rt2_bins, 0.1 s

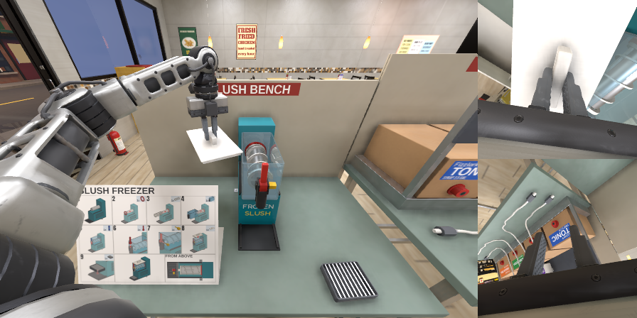R 327 -392 441, 70 14 -70, 0 98 20, 33. L 488 364 363, 0 0 -100, 82 -57 0, 15. Base. Head 30 33. Camera 117 45 581, 73 42 -54, 50 -87 0

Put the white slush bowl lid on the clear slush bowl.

0 128 128 128 128 128 128 178 138 110 136 128 128 111 255 128 128 128 128 128
